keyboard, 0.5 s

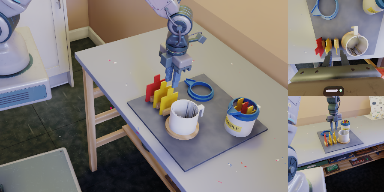R 133 719 899, 0 100 1, 53 1 -85, 26. Base. Camera 1687, 4 66 75, 100 -6 0

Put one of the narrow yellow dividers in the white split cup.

> d1 f6
